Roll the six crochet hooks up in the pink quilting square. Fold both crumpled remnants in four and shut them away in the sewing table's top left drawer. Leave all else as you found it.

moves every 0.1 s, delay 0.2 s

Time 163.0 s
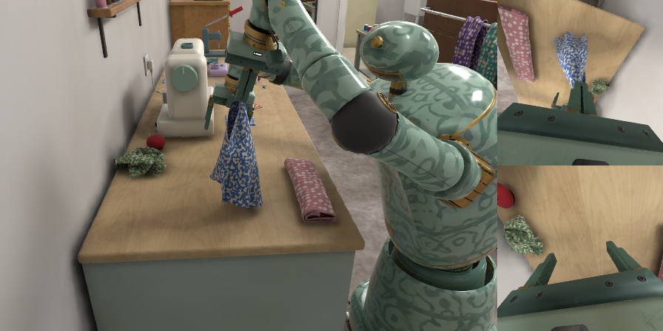C527 R480611516475597498597525506095e521582580 L492566453473593523404475488002e539554389

hold
hold
hold
hold
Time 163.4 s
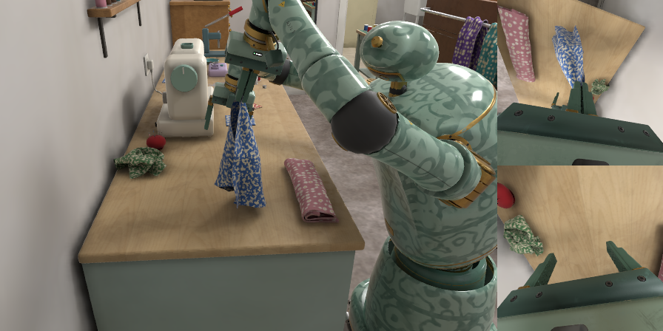C527 R480611516475597498597525506095e521582580 L492566453473593523404475488002e539554389

hold
hold
hold
hold
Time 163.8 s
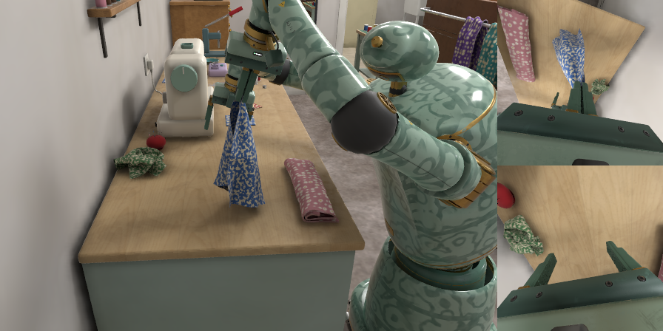C527 R480611516475597498597525506095e521582580 L492566453473593523404475488002e539554389

hold
hold
hold
hold
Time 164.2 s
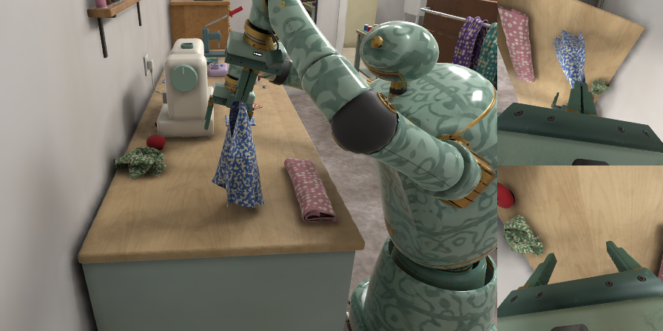C527 R480611516475597498597525506095e521582580 L492566453473593523404475488002e539554389

hold
hold
hold
hold
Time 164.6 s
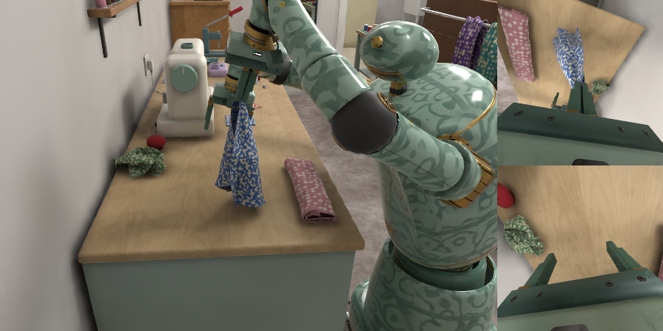C527 R480611516475597498597525506095e521582580 L492566453473593523404475488002e539554389

hold
hold
hold
hold
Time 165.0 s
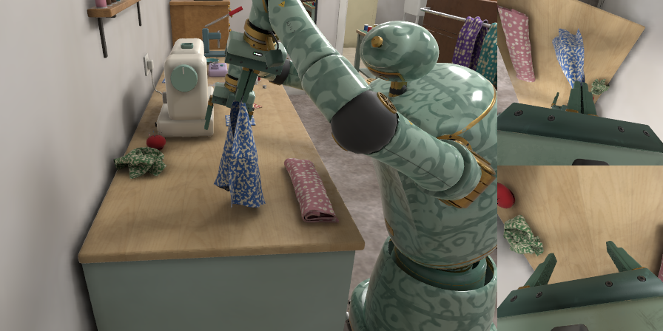C527 R480611516475597498597525506095e521582580 L492566453473593523404475488002e539554389

hold
hold
hold
hold
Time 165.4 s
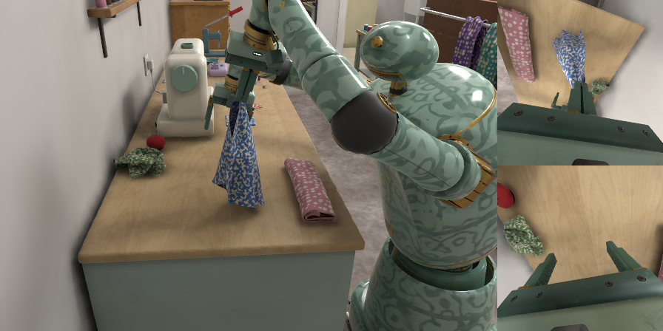C527 R480611516475597498597525506095e521582580 L492566453473593523404475488002e539554389

R503499498498500500500e499505500 L500499500498507501500
R504499496496500499500 L500498500495514503500
R504499495495499498500 L500498500494518503500
R505498494495499498500 L501497499494518504500
R505498494495499499500 L501498499494518504500
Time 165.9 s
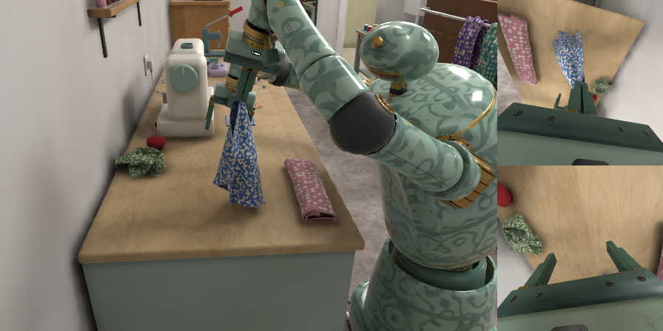C527 R481611516475597497597525505095e521583581 L492565453473593523404474494002e539554390

R505498494495499499500 L501498499494517504500
R504499495495500498500 L500498500494517503500
R504498494495500498500 L500498499494517503500
R505499494495499498500 L500498499494518504500
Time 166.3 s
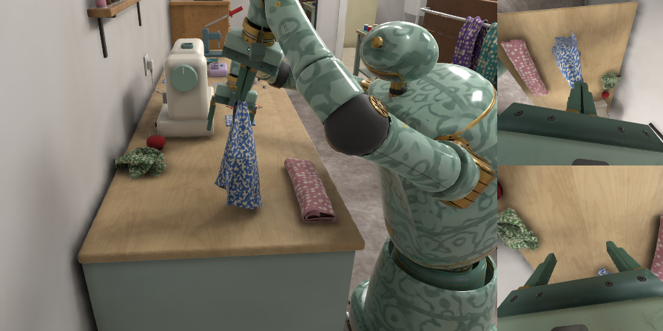C527 R482610513477597489597523505095e521585581 L492565453474594522408469524002e537555392

R505499494495499498500 L501498499494518504500
R505498495495499498500 L501498500494517503500
R504498495495499499500 L500497500494517503500e501498502
R504499495495500499500 L500497499494517504500
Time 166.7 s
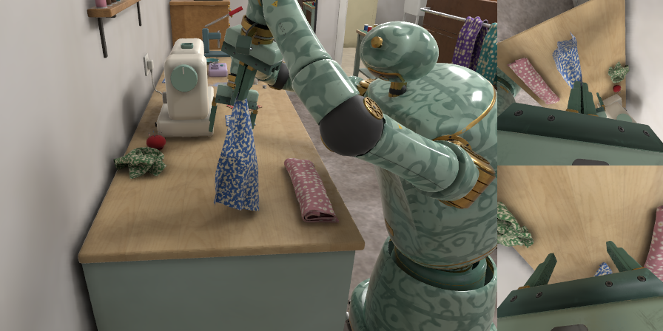C527 R484610511481596482598520504095e521587582 L492564453474595520419468550002e536556393

R505498494495500498500 L501497499494517504500e503496500
R505498494495499498500 L501498499494518504500e503495500
R504498494495499498500 L500498499495518504500
R504498495495499499500 L500497499495517504500e500499501
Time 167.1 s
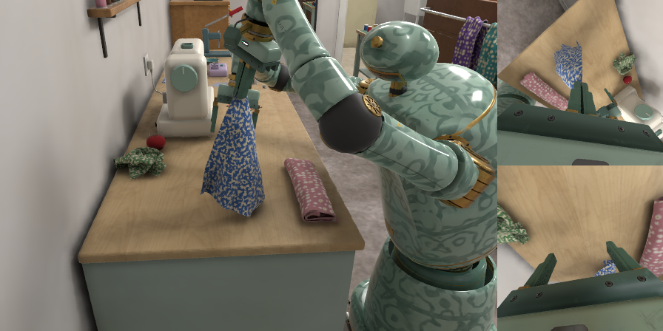C527 R486610508483595475598519503095e522588583 L492564452475595518436469570002e536555394

R505498494495499498500 L500498499494517503500
R505499494495499498500 L500498499494517503500e502496501
R504498494495500499500 L500498499494518504500
R505498495495500499500 L501497499494518504500e501499500
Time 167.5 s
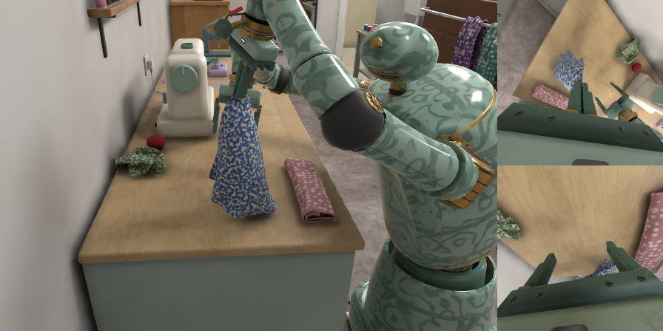C527 R487609506485594469599517503095e522590583 L491563452474595517455472585002e536555395

R505498495495499498500 L500498500494517503500e502497501
R504498495495499498500 L500498500494517503500
R504498494495499498500 L501498499495518503500e502498499
R505499494495499498500 L501498499495518503500
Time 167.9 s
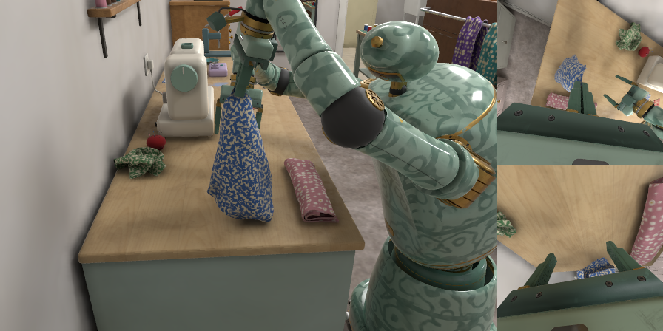C527 R489609504488592462599514503095e522592584 L491562452474595516479478595002e537553395

R505498494495500498500 L500497499495517503500e501498501
R504498495495500499500 L500497500495518503500
R504498495495499499500 L500498500495518503500e500499501
R504498495495499498500 L500498500495518503500
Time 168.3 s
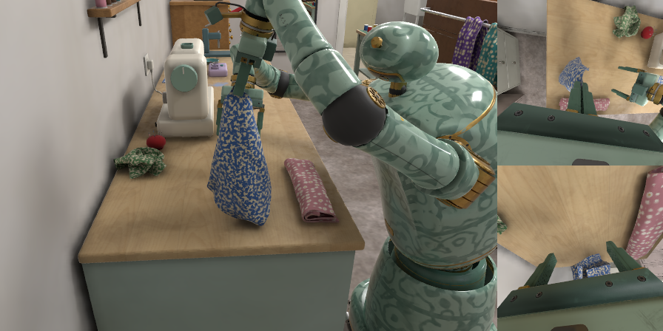C527 R490608501491589455599511503095e522595584 L491562451473595515508486599002e537553395

R505497494495499498500 L501497499495518503500e502498499
R505498495495499498500 L501498500495518503500
R505498494495499499500 L500498499495517503500e501499500
R504498495495500499500 L500498500495517503500
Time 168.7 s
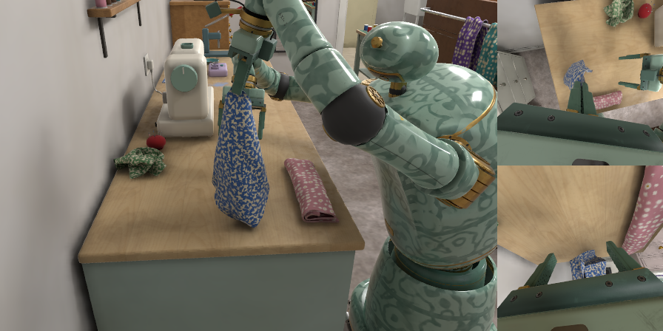C527 R492608499494586449600509503095e523597585 L491561451473595515531493595002e537553395

R504498494495500498500 L500497500495518503500e500498502
R505498495495499498500 L501497500495518503500
R505498494495499498500 L501497499495518503500e502498499
R505498495495499498500 L500499499495518503500
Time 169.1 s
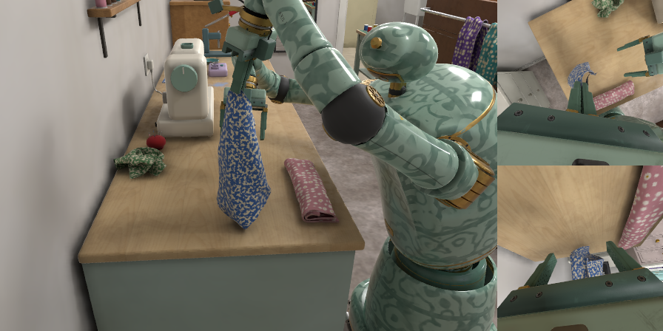C527 R493607497496582443600507503095e523599585 L490560451473595515554502584002e537552396

R505498494495499498500 L500498499495518503500e502498499
R505498495495500499500 L500498500495518502500
R505498495495500499500 L501497499495517503500e501497501
R504497495495499498500 L501498500495518503500
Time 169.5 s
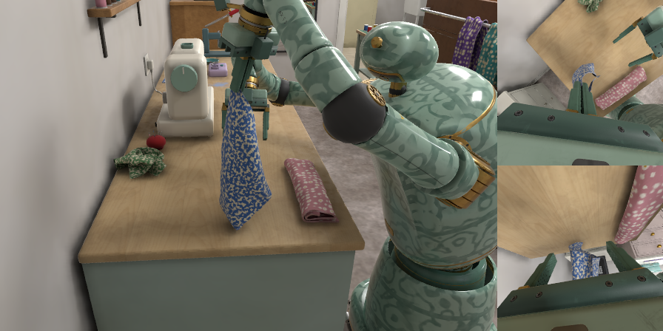C527 R495606494499577437600504504095e523602585 L490560451473595515576511564002e537552396

R504498494495499498500 L500498499495518503500e500499501
R505497494495499498500 L500498500495518503500
R505498495496499499500 L500497500495517503500
R505498495495499499500 L501497500495518503500e500499501
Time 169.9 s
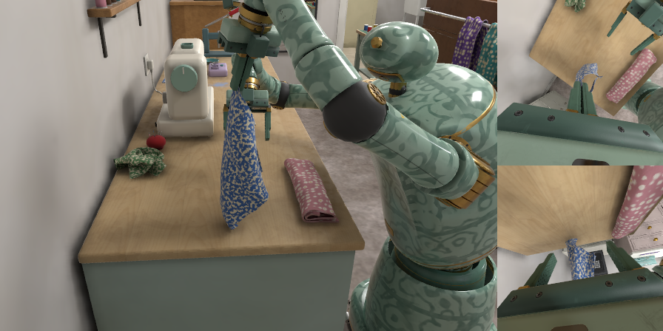C527 R497606492502573431600502505095e524605585 L490559450473595515589518542002e537552396

R504498495495500498500 L500498499495517502500
R503498497497500499500 L501498499497510502500
L501499500499504501500
hold
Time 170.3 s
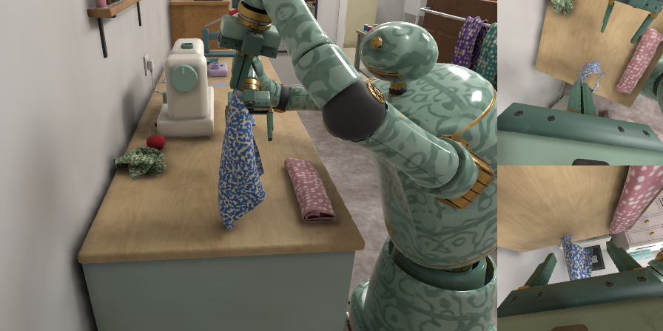C527 R498605490504568426600500506095e524607585 L490558450473595515596524517002e537552397

L501499500
hold
hold
hold
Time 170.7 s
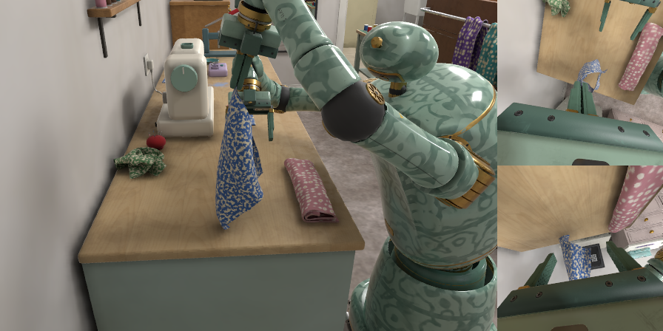C527 R499605490504567426600500506095e524608585 L490558450473595515596525513002e537552397

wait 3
R505500488498507500460
R510500475497515501460
R513500470497518501460e494504490
R513500470497518501482
R513501471496518501500
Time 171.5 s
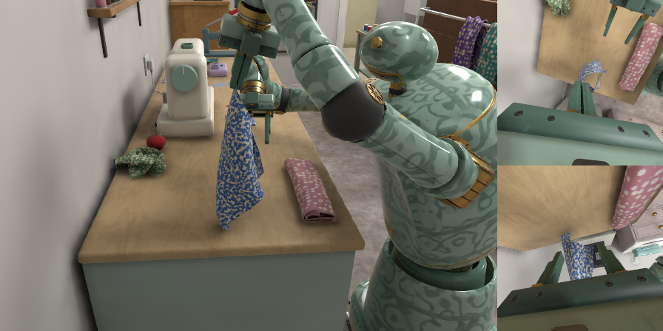C527 R500605485496566425600500495055e524608584 L490558450473595515596525513002e537552397

R514500470496518501500
R514500471496518501500
R512499473496517501500
R508498483497511501500
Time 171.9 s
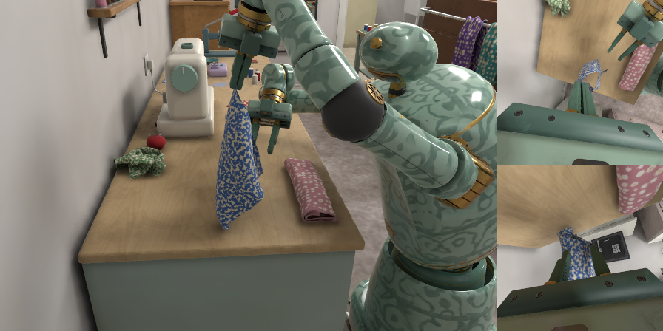C527 R506606473476562425595501470037e520607577 L490558450473595515596525513002e537552397

hold
hold
hold
R501500500
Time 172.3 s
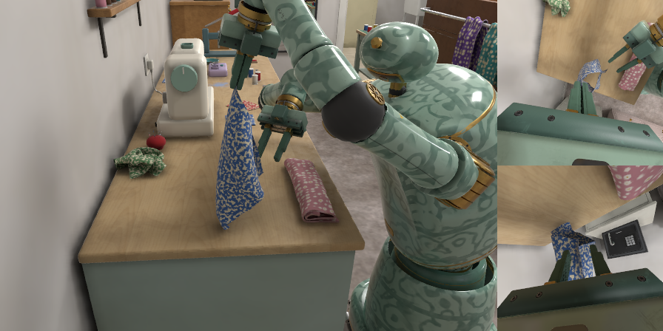C527 R509606465463559428589500455037e516604570 L490558450473595515596525513002e537552397

hold
R501500500
R501501500
hold
hold
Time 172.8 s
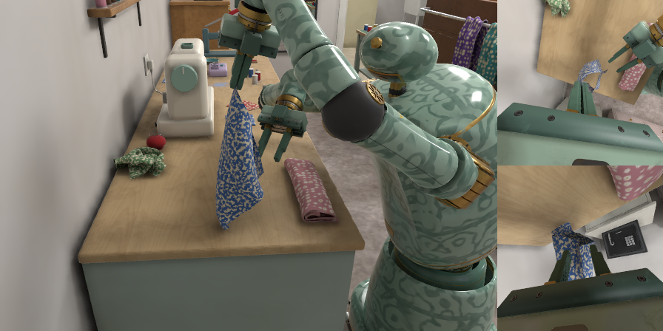C527 R509606465464559428589500455037e516604570 L490558450473595515596525513002e537552397

hold
R497504495
R494509489
R493511486
R494510487
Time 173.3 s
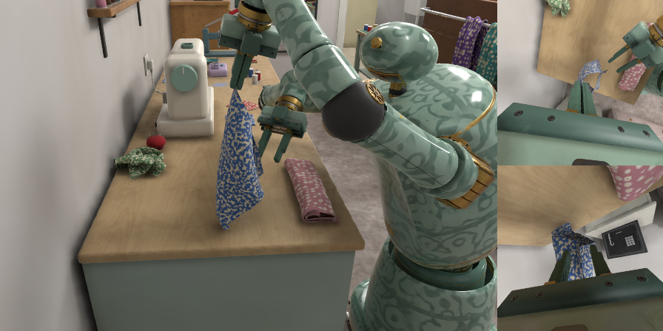C527 R509607465464559428589500455037e516605569 L490558450473595515596525513002e537552397

R495509489
R496507491
R497506493
R498505494
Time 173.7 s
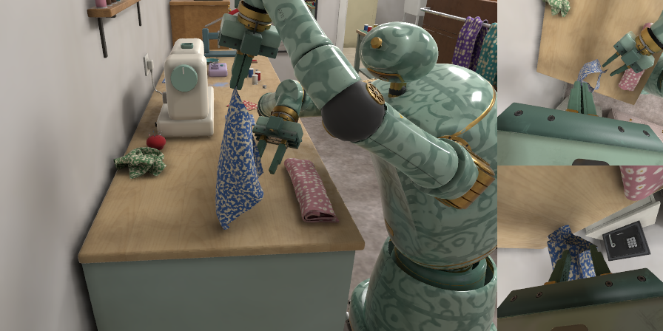C527 R506611460464559428589500455037e515609564 L490558450473595515596525513002e537552397

R499503496
hold
hold
hold
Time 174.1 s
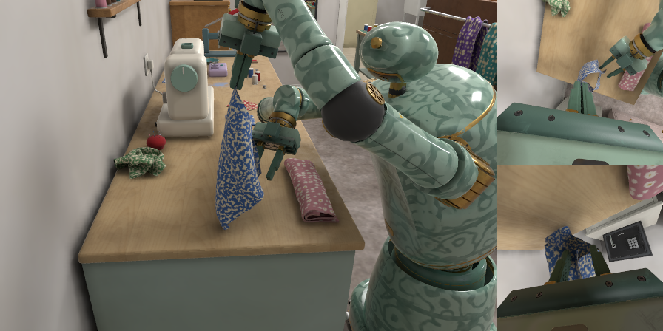C527 R504614457464559428589500455037e515611562 L490558450473595515596525513002e537552397

R500499500
hold
hold
R501499500500500500464
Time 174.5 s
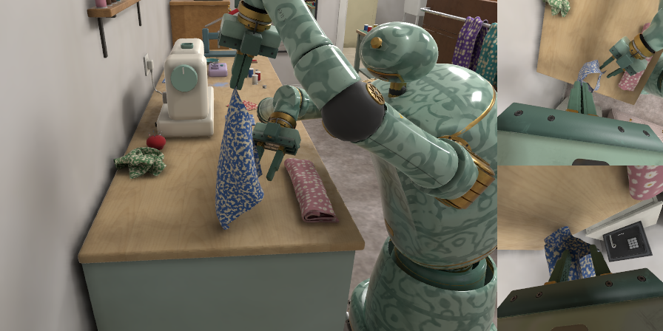C527 R504614457464559428589500455037e515611562 L490558450473595515596525513002e537552397

hold
hold
hold
hold
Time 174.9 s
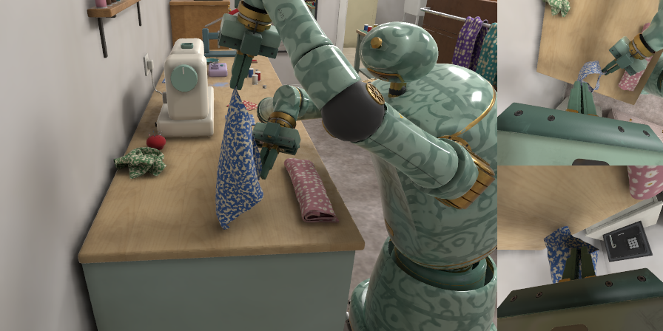C527 R504614457464559428589500455002e515611562 L490558450473595515596525513002e537552397

hold
hold
hold
hold
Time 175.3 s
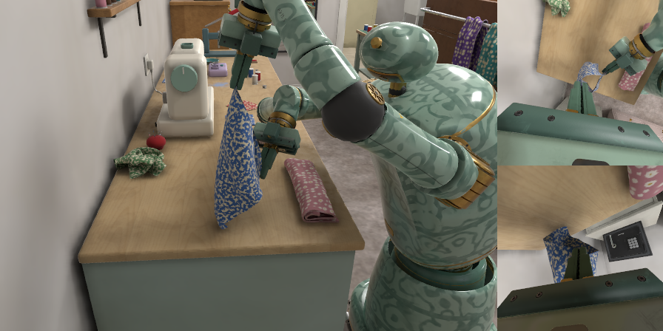C527 R504614457464559428589500455002e515611562 L490558450473595515596525513002e537552397

R501498500
hold
hold
hold
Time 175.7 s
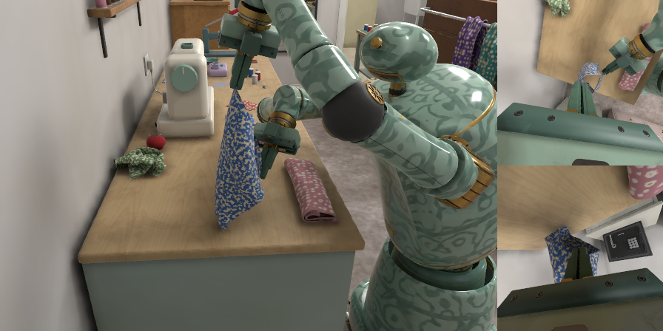C527 R504613457464559428589500455002e515611562 L490558450473595515596525513002e537552397

hold
hold
hold
R501496512504498500500 L503502501502501500500
R501492524507496500500 L505505501504501500500
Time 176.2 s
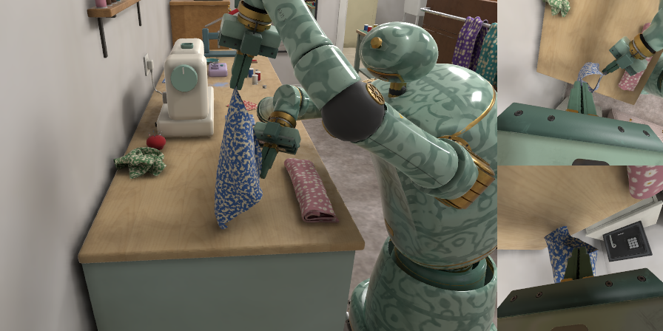C527 R504613457464559428589500455002e515611562 L490558450473595515596525513002e537552397

R501489529509495500500 L506507501505502500500
R501489529509495500500e505481520 L505507502505502500500
R501489529510495499500e505482519 L505506502505502500500
R502489530510494499500 L505506502505502500500
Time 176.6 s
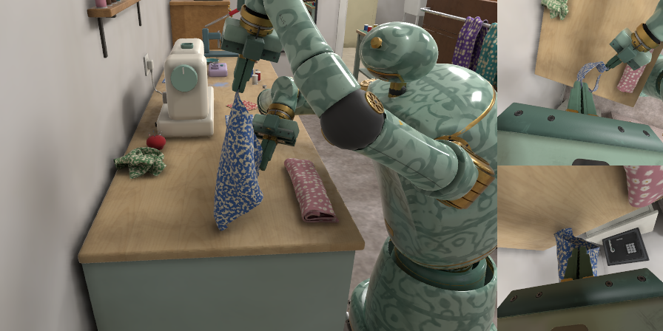C527 R504611464467564431591504459002e516605568 L491560451473594520596525513002e536555394

R502489529510494500500 L506507502505502499500
R501489529509495500500 L506507501505502499500
R501487529510495499500 L506506502505502500500
R501485527510494499500 L505506502504502500500
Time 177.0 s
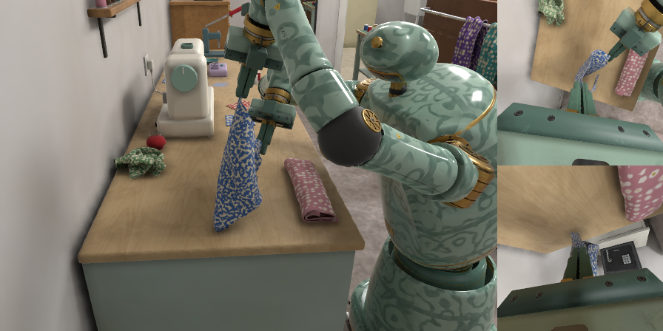C527 R505607476472573438594508467002e518598576 L493563451474593527596524513002e535560390

R501483525511495500500 L505506501504502500500
R500480524511495501500 L506507501505502500500
R500477522512496502500 L507506502505502500500
R500476520512496502500 L506506502505502500500
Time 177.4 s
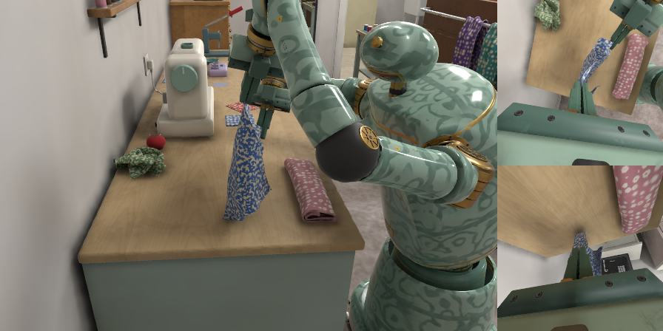C527 R505601488476581447596512475002e521589582 L494566452474591534597523512002e534565387

R500475518512496502500 L507505502506504500500
R500474517512496502500 L507504502507505501500
R500474517512496502500 L507503502507506501500
R500474518511496502500 L508503502507506501500
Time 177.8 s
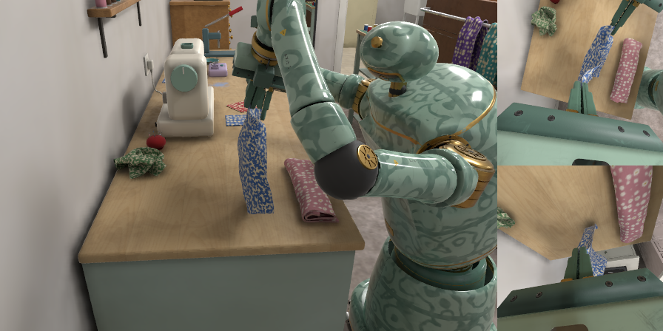C527 R504592496477589460597518484002e524577583 L497569453475587542597522510002e533571384

R500474518511496502500 L509503502507506501500
R500474517512496503500 L509503502508506502500
R500474517512496503500 L509502502508506502500
R500476516511497502500 L508502501507505501500
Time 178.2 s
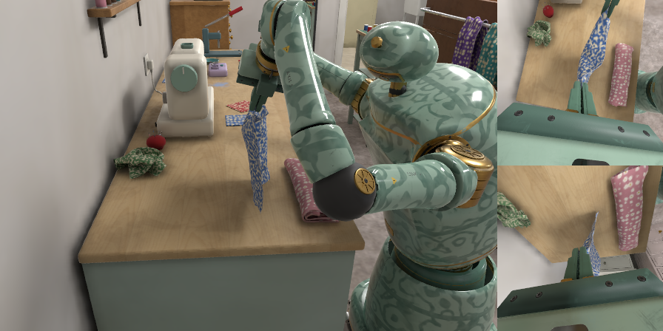C527 R504581504476593473597522493002e527565581 L500571454477582552597524505002e533579381

R500484511 L505501501504503501500
hold
hold
hold
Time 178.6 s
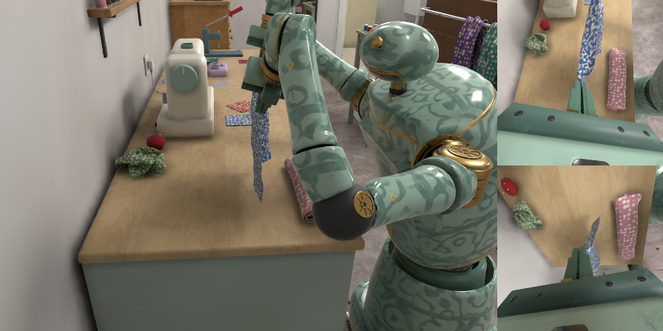C527 R504572510475596486597526500002e531555580 L503572454479576561597526501002e533585379

R501499500
hold
hold
hold
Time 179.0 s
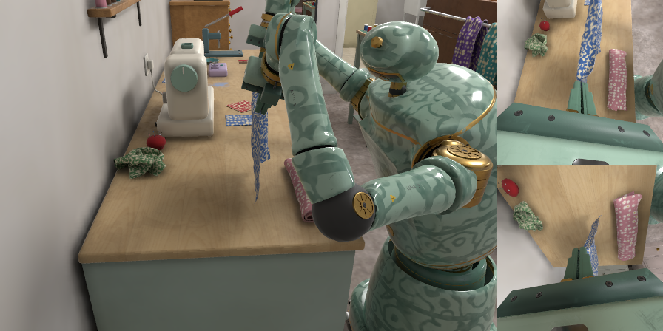C527 R504572510475596486597526500002e532555580 L502572454479576561597526501002e533585379

hold
hold
hold
hold
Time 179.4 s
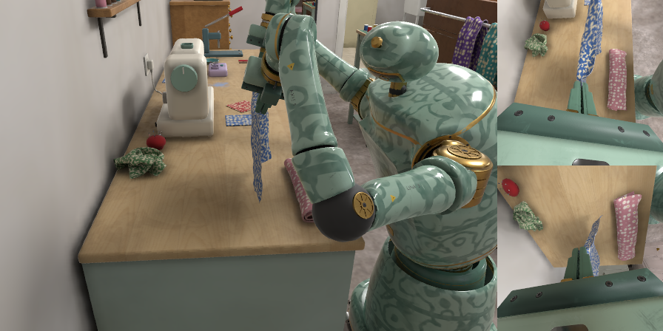C527 R504572510475596486597526500002e532555580 L502572454479576561597526501002e533585379

hold
hold
hold
hold
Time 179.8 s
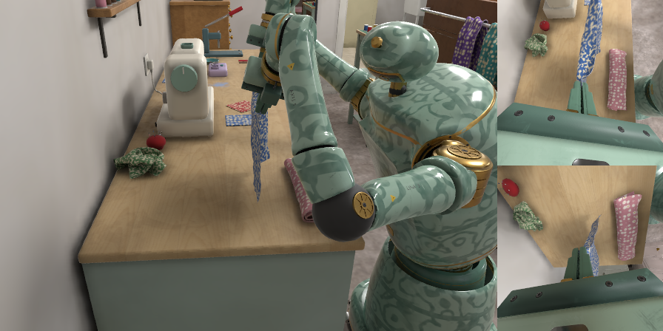C527 R504572510475596486597526500002e532555580 L502572454479576561597526501002e533585379

R501499500501499501500
R502500500501499500500 L503500500
R509505500500500498500 L510506500496498497500
R515511500500500496500e504500506 L515512499492496494500
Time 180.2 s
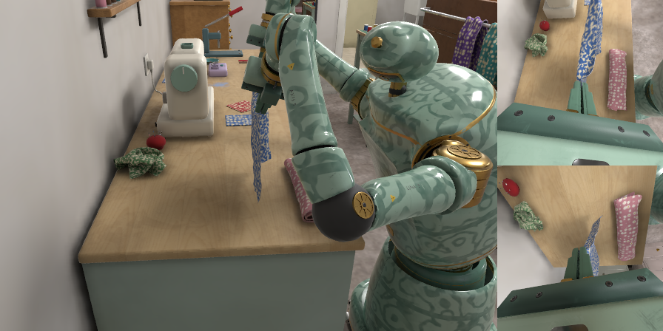C527 R504572510474596486597526501002e532555580 L503572454479576561597526501002e533585379

R510516500500500496500e502502505 L510516499491496494500
R499518500501500496500 L499518499492496495500
R489519500501500497500 L489518500494497496500
R484517500501500498500 L484517500496498497500
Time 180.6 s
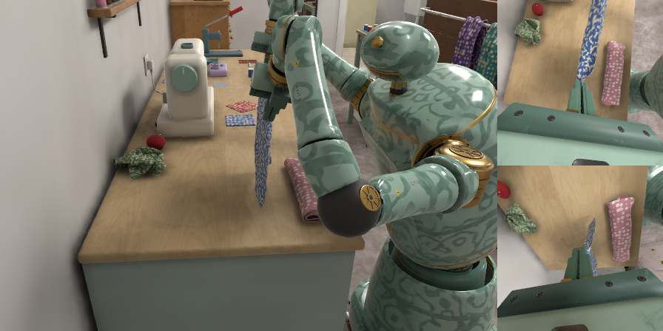C527 R507577510479597486598522500002e532556581 L506577454482583553598520503002e534583378

R483516500502500499500 L483515500496498498500
R483516500502500499500 L482515500496498499500
R482515500501500499500 L483515501496498499500
R482515500501500499500 L482515500497498498500
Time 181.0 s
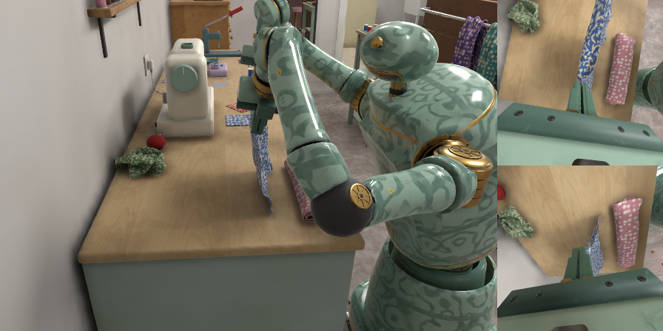C527 R500585510482598489598518501002e529560580 L500584454484587546599515505002e533584380

R482515500501500499500 L482515500497498498500
R482514500 L482514500497499499500
R482514501501500500500 L482513500497499499500
R481514501501501499500 L481513500497498499500
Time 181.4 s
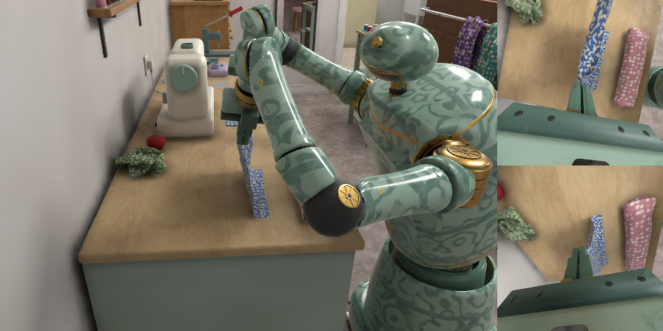C527 R493591509484598490599516501002e525565578 L492591454485590542599513507002e530587384

R481514500501501499500 L481514500
R481514500501500500500 L481514500498498500500
R482514500501500500500 L481513500497499499500
R482513500501500499500 L481512500497499499500
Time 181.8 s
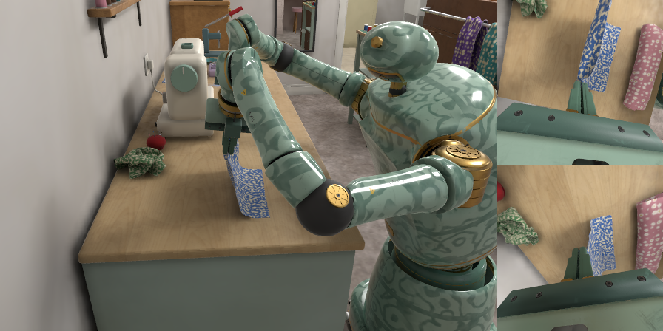C527 R485598510485599491599515500002e522570576 L484597454486591538599512509002e528589388

R482512500 L482512501497499499500
R484511500501500500500 L484511500498498500500
R485510500502500501500 L486510500498498500500
R486509500e494511492 L486509500498498500500
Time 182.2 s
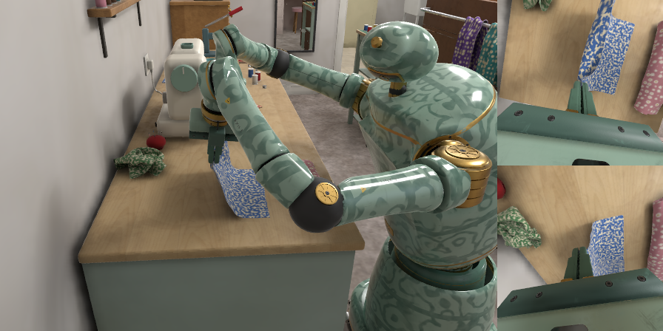C527 R477603509487599493599513501002e519574573 L476603454487593534599510510002e525591393

R487509500 L486509500498499500500
R486509501501500500500 L486509500498499500500
R486509500 L486508500498499500500
R486509500 L486508500498498500500
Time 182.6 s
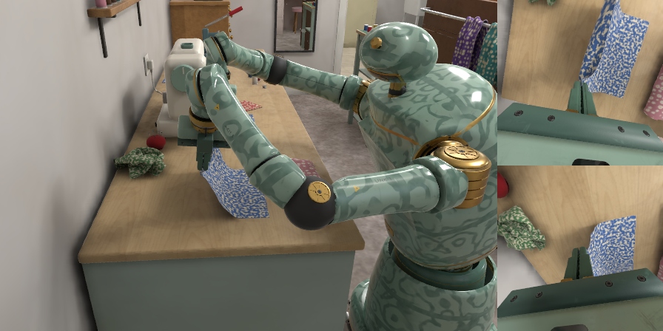C527 R470608510486599494599514501002e517579570 L469607454487594531599510511002e524593397

R486510500501500500500 L486509500
R487508500 L487508500498499501500
R493505500501500501500 L492505500
R498501500
